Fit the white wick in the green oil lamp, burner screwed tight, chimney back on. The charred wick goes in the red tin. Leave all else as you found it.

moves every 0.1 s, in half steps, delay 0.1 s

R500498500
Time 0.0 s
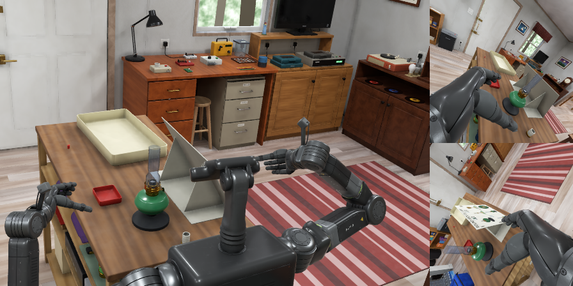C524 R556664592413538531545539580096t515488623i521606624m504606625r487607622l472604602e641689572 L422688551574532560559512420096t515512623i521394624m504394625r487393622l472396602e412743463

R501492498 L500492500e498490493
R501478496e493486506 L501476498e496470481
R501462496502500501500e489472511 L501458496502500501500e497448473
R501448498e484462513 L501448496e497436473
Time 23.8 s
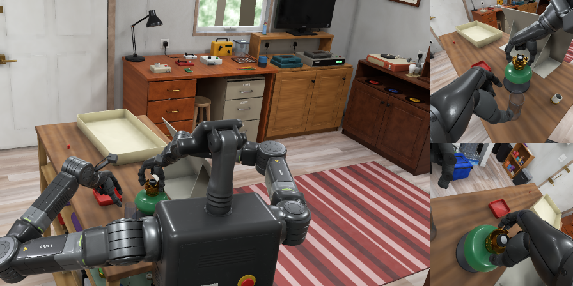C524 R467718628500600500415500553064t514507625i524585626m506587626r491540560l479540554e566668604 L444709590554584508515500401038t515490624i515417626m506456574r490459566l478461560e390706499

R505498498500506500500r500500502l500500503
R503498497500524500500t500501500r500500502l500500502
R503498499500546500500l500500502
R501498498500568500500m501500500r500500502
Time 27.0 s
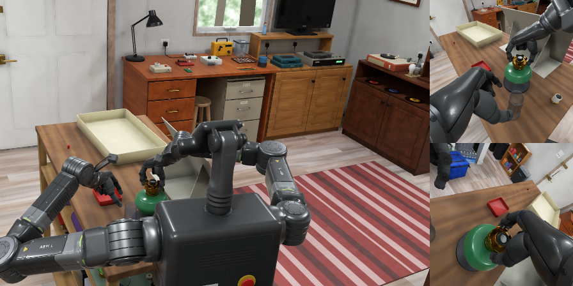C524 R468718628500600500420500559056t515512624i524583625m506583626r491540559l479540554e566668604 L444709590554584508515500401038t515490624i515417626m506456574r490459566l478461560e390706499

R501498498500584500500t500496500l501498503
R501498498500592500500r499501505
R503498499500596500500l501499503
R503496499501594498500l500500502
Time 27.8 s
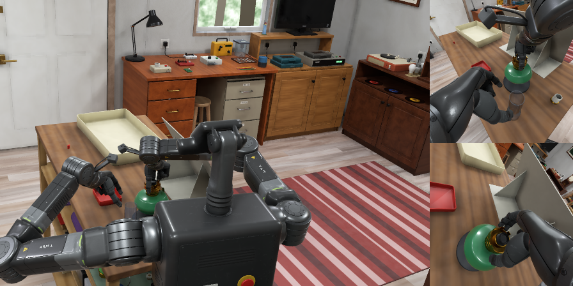C524 R467718628499600500528500596062t515508624i524586625m506585626r490540566l479539559e540663597 L444709590554584508515500401038t515490624i515417626m506456574r490459566l478461560e390706499

R503498497501552498500t500504500i500495500m500496500
R503498497501524498500t501500500i499499500m500499500
R503498497500502500500t501510499i499495499m500494498r500500499l500500499
R503498497500468500500t502524496i499489499m500488497r500500497l500500497
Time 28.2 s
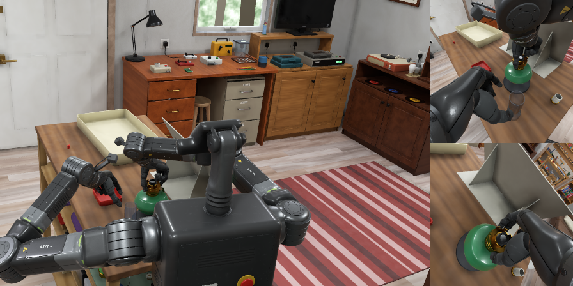C524 R467718628500600500564500577054t514512624i524581626m506581626r490540566l479539560e529665591 L444709590554584508515500401038t515490624i515417626m506456574r490459566l478461560e390706499

R503498499500432500500t503536491i498482497m500482495
R503496499500410500500t502532493i499483498m500484496r500500497
R503496499499404502500t502530493m500484496r500500497l501501498
R503498499499404502500t501525495i499486498m500487497l501501498
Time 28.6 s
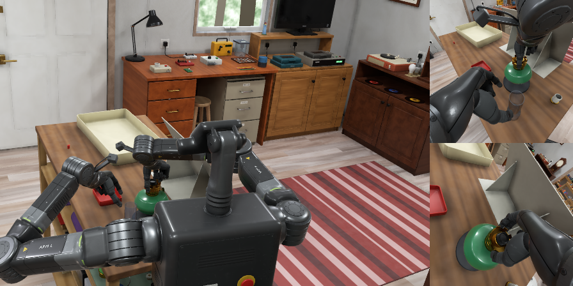C524 R467718628500600500529500596050t515515624i524580625m506580625r490540563l479539557e539663596 L444709590554584508515500401038t515490624i515417626m506456574r490459566l478461560e390706499

R503498499499402502500t501520497i499489499m500489498r500500497l501501498
R503498497500402500500t501515498i499492499m500492499r500500497l500500498
R503498497500402500500t501511499i499494500m500494500l500500498
R503498497501412503500t501508499i499495499m500495499r500501497l500500498
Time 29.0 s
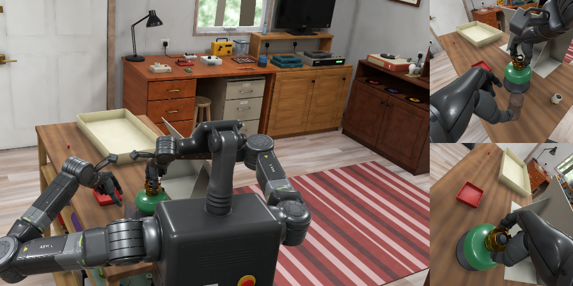C524 R467718628500600500461501592050t515514624i524580625m506580625r490540560l479540554e557663602 L444709590554584508515500401038t515490624i515417626m506456574r490459566l478461560e390706499

R503498499501428503500t500506499i500496499m500496499r500501499
R503498499499448502500t500503500i500498500m500498500
R503498499500466500500t500501500i500500501m500500501r500499501l500500501
R503496497500484500500t499500500i500501500m500501500
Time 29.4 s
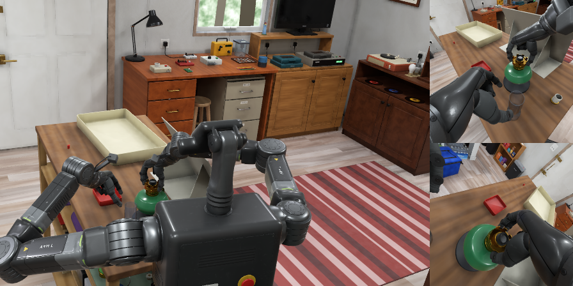C524 R467718628500600500420500560052t515513624i524580625m506580625r490541558l479540553e566667603 L444709590554584508515500401038t515490624i515417626m506456574r490459566l478461560e390706499

R503498497500500500500t500499500i500502500m500502500
R503498499499522502500t500498500i500502500m500502499
R503498499500546500500t500497500i500503500m500503500
R501498498500568500500t500494500i500505500m500505500r500500503l501499502
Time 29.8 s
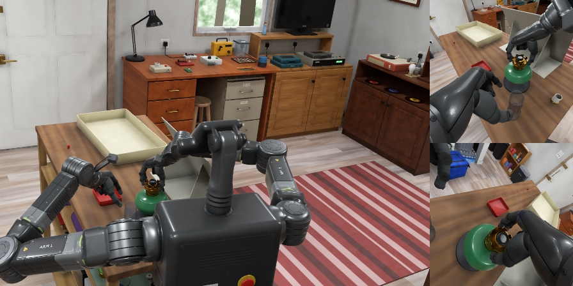C524 R467718628500600500420500559056t514511624i524583626m506583626r490540559l478540553e566667603 L444709590554584508515500401038t515490624i515417626m506456574r490459566l478461560e390706499

R501498498500584500500t500496500i500503500m500504500r500500504l501498503
R501498498500592500500
R501496498500594500500r500500502l500499502
R503498499501594498500r500500502l500500502
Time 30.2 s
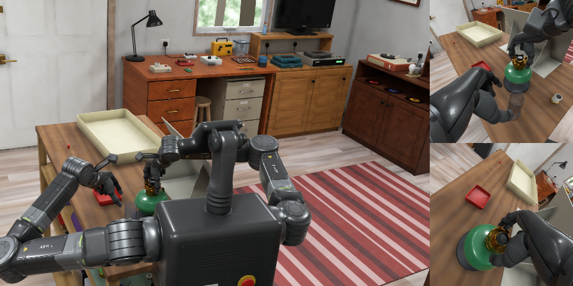C524 R467718628499600500463500593065t514507624i524587626m506587626r491540562l479539556e557663602 L444709590554584508515500401038t515490624i515417626m506456574r490459566l478461560e390706499

R503498499501594498500t501501500m500499500r499501504l500501503
R503498499501596498500t501505500i500496500m500495500
R503498499498594499500
R503498497498578499500t500505500i500496500m500495500
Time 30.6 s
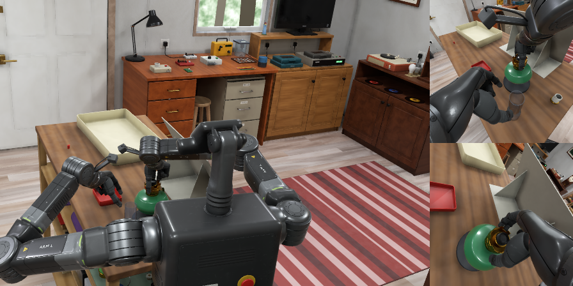C524 R467718628499600500528500596063t515508624i524586626m506586626r490540566l479539559e540662597 L444709590554584508515500401038t515490624i515417626m506456574r490459566l478461560e390706499

R503498497500554500500t500504500i500495500m500495500
R503498497501530498500t499500500i499500500m500499500
Rt500510499i499495499m500494498r500500499l500500499
Rt502524496i499489499m500488497r500500497l500500497
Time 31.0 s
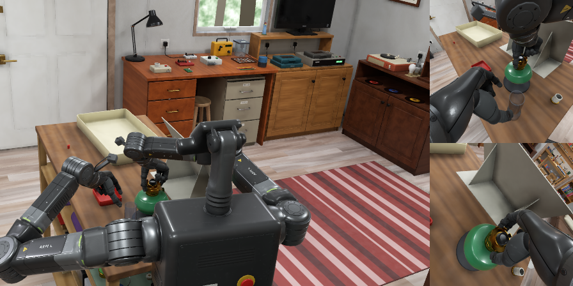C524 R467718628500600500565500576054t515512624i524581626m506582626r490541566l479539560e528665591 L444709590554584508515500401038t515490624i515417626m506456574r490459566l478461560e390706499

Rt503535491i499482497m499482495
Rt502532492i499484498m499484496r500500497l501500497
R503496499500498500500t501529494r500500497l501501498
R503496499500494500500t501524495i498487498m500486497l501501498
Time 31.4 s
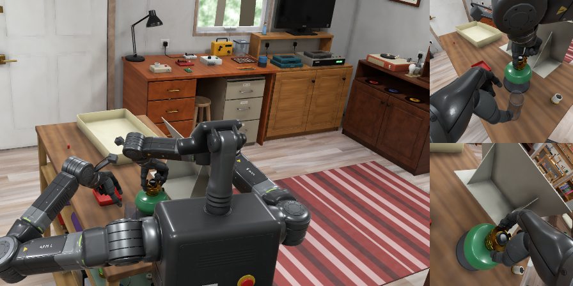C524 R467718628500600500565500576050t516515624i524580625m506581625r490540563l478540557e528665591 L444709590554584508515500401038t515490624i515417626m506456574r490459566l478461560e390706499

R503496499500480500500t500519497i499489499m500488498r500500497l500501498
R503496499502450501500t500514498i499492499m500491498l500500498e546494525
R503496499501420503500t500510499i500494500m500493499r500501497l500500498
R505498498499406502500t500507499i499496499m501494499r500501497l500501498
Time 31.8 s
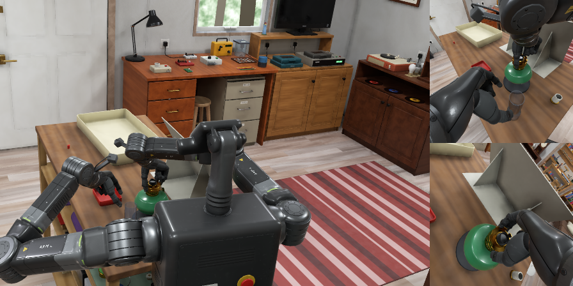C524 R467718628501600500552500586051t515514624i524580625m506581625r490540560l479541554e532664593 L444709590554584508515500401038t515490624i515417626m506456574r490459566l478461560e390706499

R505498498500402500500i500496500m501495500l500501498
R503498499500402500500t500511499i499495500m500494499r500501498
R503496499500402500500t500516498i499492499m500491498r500501499
R503498497499402502500t500519498i499491499m500490498
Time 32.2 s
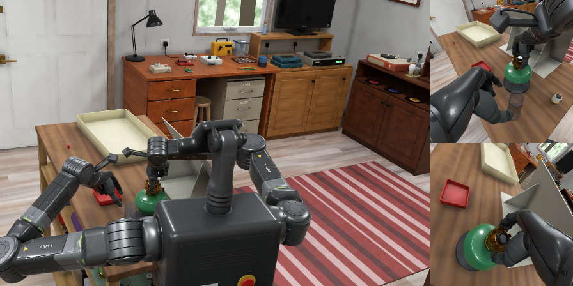C524 R467718628500600500486500599052t515513624i524580625m507580626r490541557l478541552e550662600 L444709590554584508515500401038t515490624i515417626m506456574r490459566l478461560e390706499

R503498497499406502500t500519497r500501499
R503498499499420502500t500518497l500500499
R503496499499438502500t500512499i499494500m500493499
R503498499499456502500t500503500i500498500m500498500l501500500
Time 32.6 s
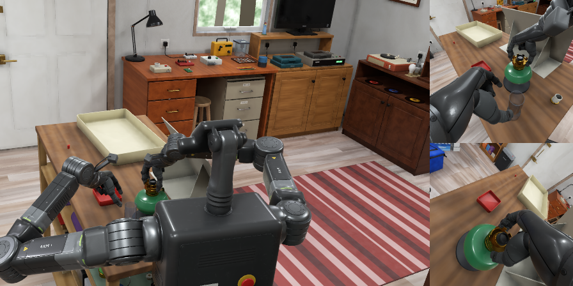C524 R467717628500600500430500571051t515514624i524580625m507580626r490542556l478541551e564665603 L444709590554584508515500401038t515490624i515417626m506456574r490459566l478461560e390705499

R503498499499474502500t500499500i500501500m500501500r500499501l500500501
R503498499500492500500t500499500i500501500m500501500
R503498499500510500500t500498500i500502500m500502500
R503498499500534500500t500498500i500503500m500502500
